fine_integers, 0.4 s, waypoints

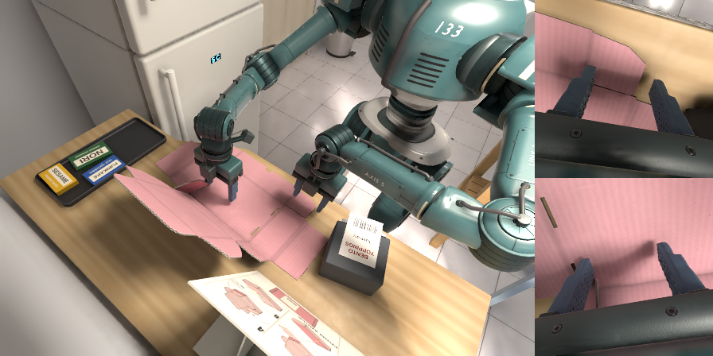R 544 -94 34, 2 2 -100, -33 95 1, 70. L 375 55 38, 3 -9 -100, -33 94 -9, 60. Base. Camera 728 333 647, -39 -50 -78, -83 56 6
54449,-9374,3376,-5141,30728,183,7037,37473,5463,3846,-5179,30759,-1439,6000,0,0,0

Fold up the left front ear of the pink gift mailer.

52962,-10259,1323,-4346,30846,168,7031,36967,5240,1564,-4376,30908,-1446,6000,0,9,-6
